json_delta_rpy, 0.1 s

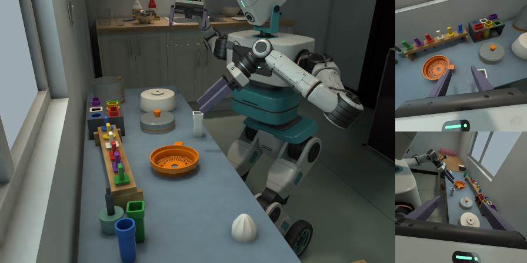R 218 -306 338, 64 64 -42, 74 -67 11, 128. L 480 82 147, 60 -42 -68, -58 -82 0, 63. Base. Camera 1187 855 546, -60 -68 -43, -75 66 0

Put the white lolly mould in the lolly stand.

{"left": {"position": {"x": -10.5, "y": -13.8, "z": -2.3}, "rotation": {"roll": 0.2, "pitch": 0.1, "yaw": -0.5}}}
